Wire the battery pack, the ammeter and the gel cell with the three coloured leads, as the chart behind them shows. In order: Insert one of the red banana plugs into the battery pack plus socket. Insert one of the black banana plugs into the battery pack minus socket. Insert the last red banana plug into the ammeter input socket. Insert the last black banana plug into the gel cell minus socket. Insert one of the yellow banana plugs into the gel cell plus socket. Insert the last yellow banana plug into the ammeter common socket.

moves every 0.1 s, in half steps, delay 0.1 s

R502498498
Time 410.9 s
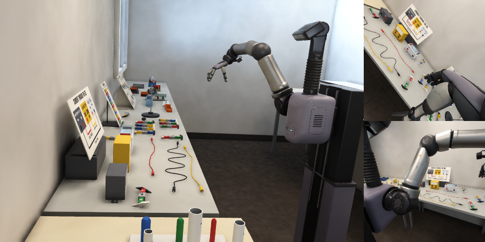C512 R556547738500600500401500483081t513490603i518589604m503590605r489590602e600502674

R502492498
R500480498e500482502
R500462498e500464502
R500444498e500448502
R502432496e500442502
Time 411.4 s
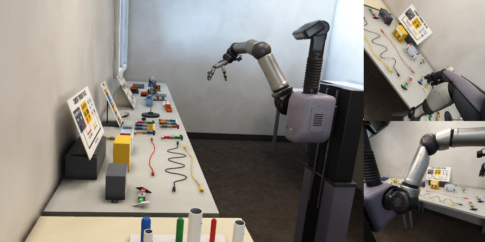C512 R556544738500600500401500483081t513490603i518589604m503590605r489590602e600500674

R502432498e500442502
R502436498e500442502
R502448498e498444500
R502464498e498454500
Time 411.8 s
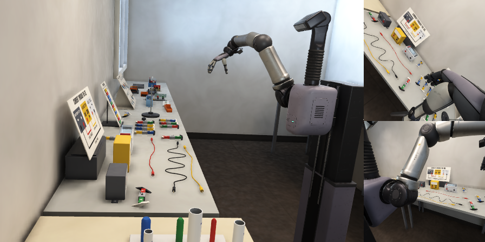C512 R556534738500600500401500483081t513490603i518589604m503590605r489590602e600491674

hold
hold
hold
hold
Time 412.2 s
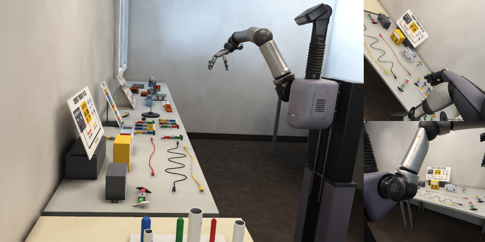C512 R556530738500600500401500483081t513490603i518589604m503590605r489590602e600485674

hold
B504501500
B514503502
B527506503
B539509504
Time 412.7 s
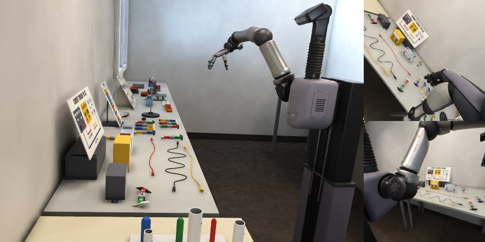C512 R555529738499600500402499483081t513490603i518589604m503590605r489590602e597485673

B549511505
B556512506
B560513507
B562514507
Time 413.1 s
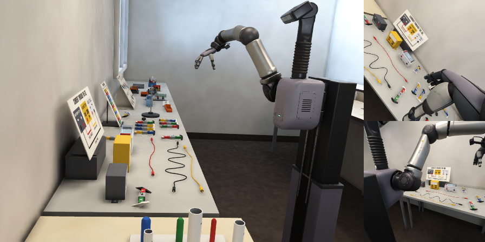C512 R533529727500600500402500481081t513490603i518589604m503590605r489590602e578485664

B560514507
R500498496 B556513506
B549511506
B540509505
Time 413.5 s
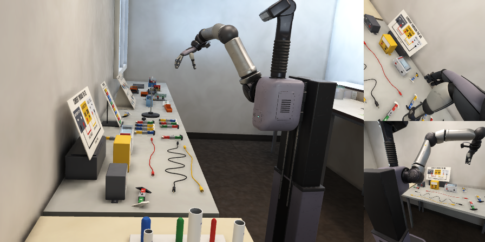C512 R506530714500600500402500479081t513490603i518589604m503590605r489590602e552485653

B529506503
B517503502
hold
hold
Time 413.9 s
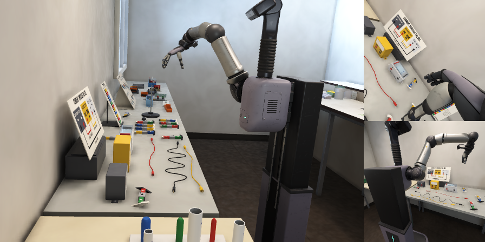C512 R491530708500600500402500478081t513490603i518589604m503590605r489590602e539485646

hold
hold
hold
hold
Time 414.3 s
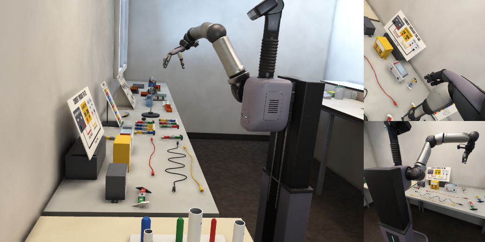C512 R493529708500600500402500478081t513490603i518589604m503590605r489590602e539485646

hold
hold
hold
Rm500497500
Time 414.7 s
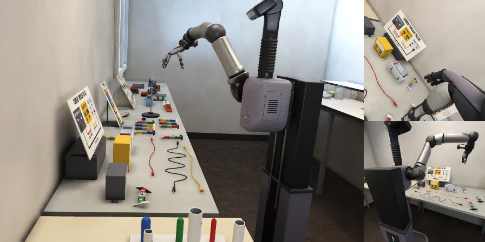C512 R492530708500600500402500478081t513490603i518589604m503590605r489590602e539485646

Ri498500500m500480498r500487501
Ri496500500m501457483r500463494
Ri495500500m502452463r502447471
Rm501469462r502457456
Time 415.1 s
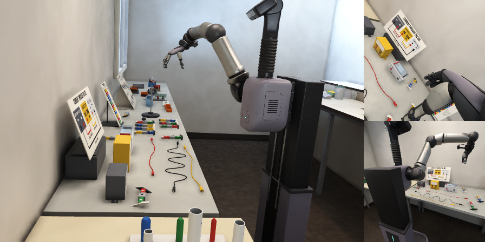C512 R492530708500600500402500478077t513490603i516589604m504569603r489576603e539485646

Rm501488475r502481462
Rr501496481
Rm500499495r500499494
R500500496t500502501i500497501r500500496
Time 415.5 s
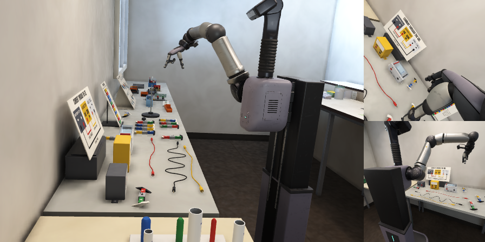C512 R492530708500600500402500478060t513489603i513587604m505537566r491534560e539485646

R499518478498500500500t500508501i500491498
R495542452496502498500t500511497i500488493
R491568424492502499500t500512494i500489489r500500499
R490584404490504499500i500490488
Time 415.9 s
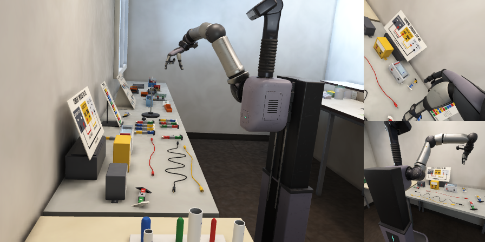C512 R492532706500600499402500478050t512495604i513577604m505537562r491534556e538485644

R489596396488504499500i501490492
R489600392488504499500i501490496
R489602392488504497500t498495491i500498499
R489602390488504497500t499500487i500497500
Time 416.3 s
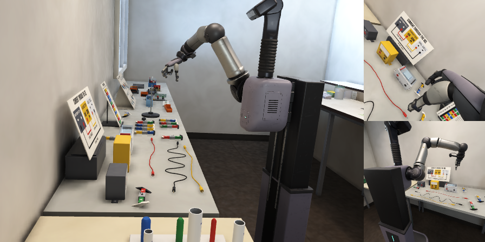C512 R490546690500600493402499480030t514508605i513565591m505537562r491534555e536486633

R489602390488504497500t500508490e489512449
R489602390488504499500t501510494
R489602390488504499500t500502500i500498499
R489602390488502497500t500507499i502490497m500500498r500500498
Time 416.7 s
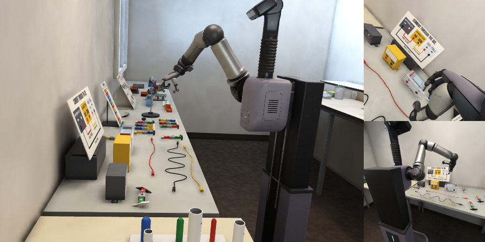C512 R488563673501599486402499482025t513512591i514562591m505537562r491534555e534488624

R489602390488502497500t500503499i500500501m501500500r501500500
R489602390488504497500t500506497i500496499r500500499
R491604392488504499500t500501499i499505501m500500501r500500501
R491604392488504499500e472534478
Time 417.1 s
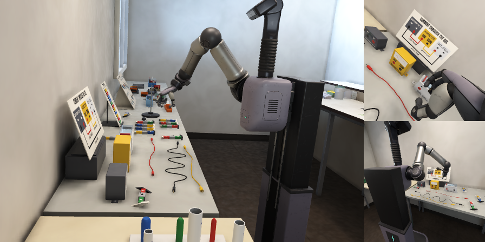C512 R485579656503598480401499484018t513517591i514558591m506537562r492534555e531492618

R491604392488504499500e472530494
R489602390488504499500e467536492
R489602390488504499500
R489602390488504499500e459550493
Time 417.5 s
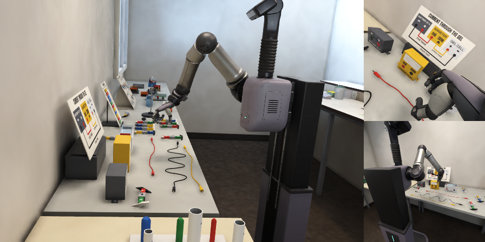C512 R483596639503596473401499486019t513517590i514561591m505537562r492534555e526497616

R489602390488504499500e457558491
R489602390486504497500e457568483
R489602392486504497500e457574483
R491600392486504497500e459576489
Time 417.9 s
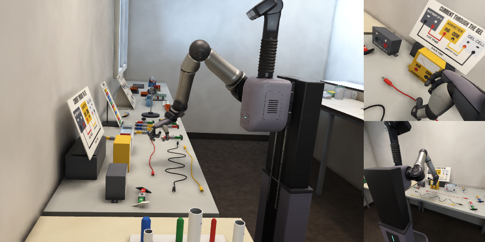C512 R481612621504594467401500488019t513517590i514561591m505537562r492534555e520506614

R492590404486504499500e465572490
R493576418488504499500e473566488
R496552444
R498528468496502500500
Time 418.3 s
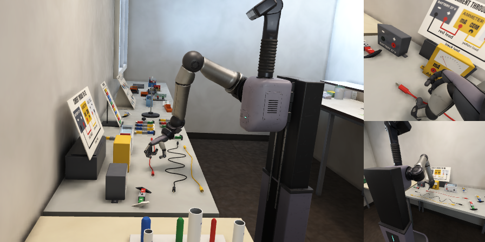C512 R480627606504591460400500490019t513517590i514561591m505537562r492534555e514517611

hold
hold
R502500498
hold
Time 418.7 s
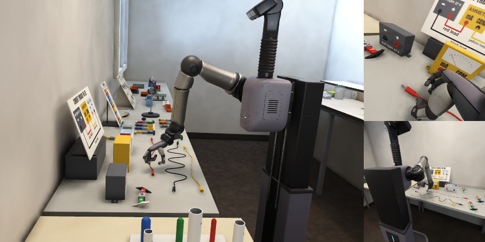C512 R479631602504591458400500491019t513517590i514561591m505537562r492534555e513521610

hold
R499510490
R499524478
R498536474500498500500
R498542476e488540499
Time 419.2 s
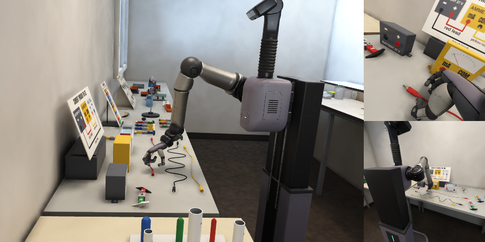C512 R479633600504591458400500491019t513517590i514561591m505537562r492534555e512522610

R499540484e485536511
R499534492e485532517
R500522496e489520517
hold
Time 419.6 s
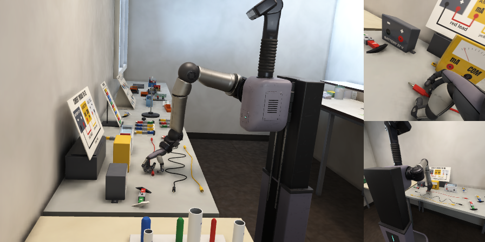C512 R479639598504591458400500490019t513517590i514561591m505537562r492534555e510528610

hold
hold
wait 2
R504500498t501502500i500498500
R506500496500502500500t501505500i500496500
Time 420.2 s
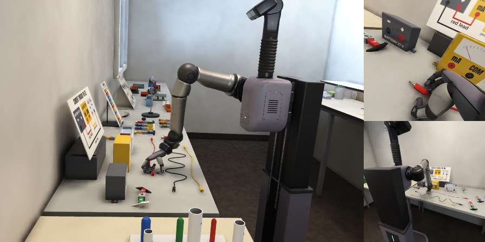C512 R478640597504591458400500490019t513517590i514561591m505537562r492534555e510529612

hold
Ri500496500
Ri500496500
Rt500501500i500496500
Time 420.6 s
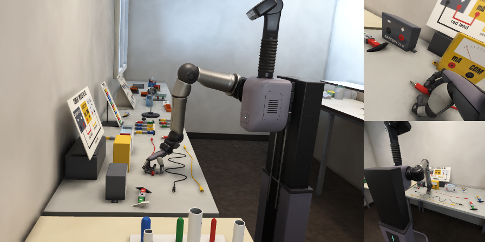C512 R479640597504591458400500491013t514522590i514557591m505537562r492534555e510529611

Rt500502500i500496500
Rt500503500i500496500
Rt500503500i500496500
Rt500503500i500495500
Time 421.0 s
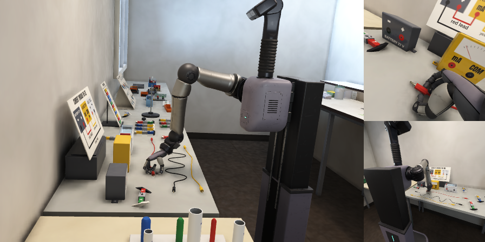C512 R479640597504591458400500491008t515524590i515553591m505537562r492534555e510529611

Rt500503500i501495500
Rt500503500i501495500
Rt500503500i501495500
Rt500502499i500497498
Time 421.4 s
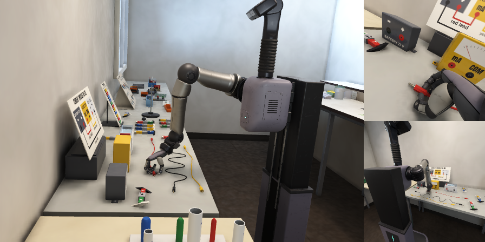C512 R479640597504591458400500491003t515527590i516548592m505537562r492534555e510529611

Rt501508495i502492494m500500498r500500498
Rt502515492i503486490m500500497
Rt501511494i502490493r500500497
Rt501505497i500494497m500500497
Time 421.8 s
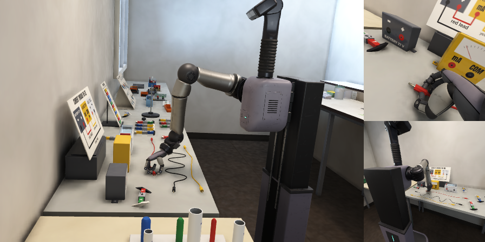C512 R479640597504591458400500491002t515528589i516547590m505537560r492534554e510529611

Rt501505498i501495498r500500498
Rm500500497r500500498
Rr500500498
Rt501508497i501493497m500500498r500500498
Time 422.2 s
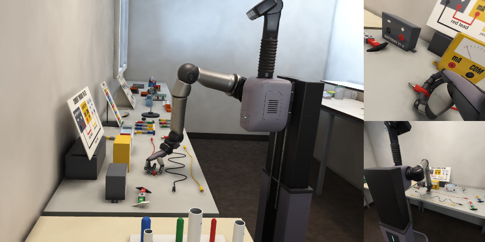C512 R479640597504591458400500491002t515527590i516547591m505537557r492534551e510529611

Rm500500498r500500498
hold
R504498498m500500498r500501498
R504496498
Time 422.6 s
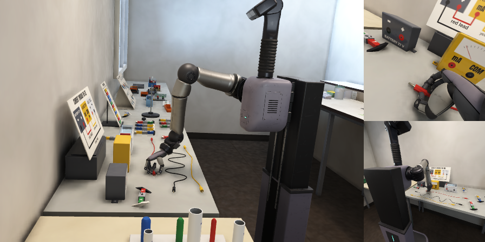C512 R479640597504591458400500491002t515528590i516547591m505537555r492534549e510529611

hold
hold
Ri501492496m500501499r500501499
hold
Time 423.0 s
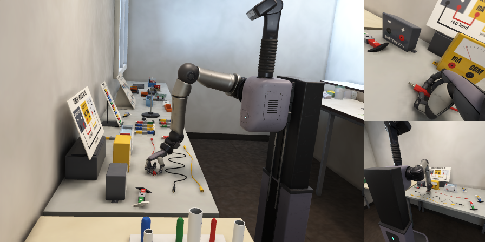C512 R479640597504591458400500491002t515528590i516547591m505537553r492535548e510529611

hold
Rr500498503
hold
Rr500498503
Rr500498503
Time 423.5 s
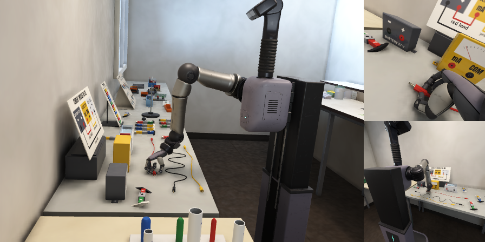C512 R479640597504591458400500491002t515528590i515547591m505538553r492534550e510529611

Rr500498502
Rr500497502
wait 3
Re493500520
R502500500e485496551
